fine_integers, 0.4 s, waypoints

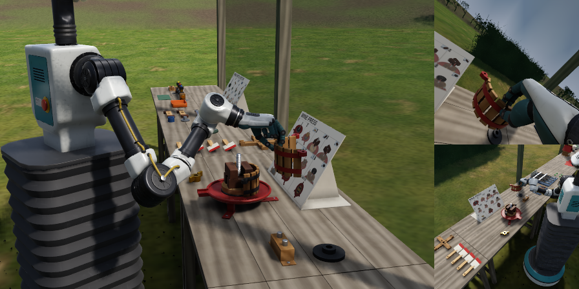R 430 -441 287, 36 -32 -88, 63 -60 48, 6, tips 15 36 124, 23 57 125, 6 57 125, -11 43 56, -22 42 51. Base. Camera -593 -1362 684, 63 73 -28, 76 -65 -1
43047,-44090,28716,24503,10565,2896,626,1500,3600,12419,2326,5731,12492,608,5721,12513,-1053,4314,5565,-2217,4224,5087,0,0,0

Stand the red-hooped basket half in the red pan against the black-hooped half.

42263,-43603,28899,24669,10221,2705,0,1712,5362,11772,2164,4887,12187,557,4901,12129,-1028,4299,5568,-2163,4173,5130,-3,-3,1
